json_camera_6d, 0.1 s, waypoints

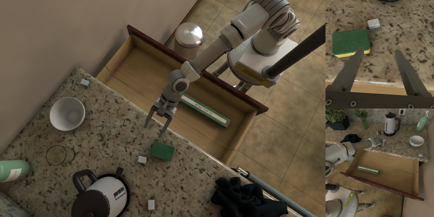R -39 89 762, -38 75 54, -84 -53 14, 62. Camera 1758, 0 -24 -97
{"arm": {"position": [-0.039, 0.089, 0.762], "rotation": [-0.388, 0.403, -0.829, -0.838, -0.528, 0.137], "gripper": 0.062}}

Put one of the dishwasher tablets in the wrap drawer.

{"arm": {"position": [-0.069, 0.159, 0.755], "rotation": [-0.447, 0.285, -0.848, -0.735, -0.658, 0.166], "gripper": 0.062}}
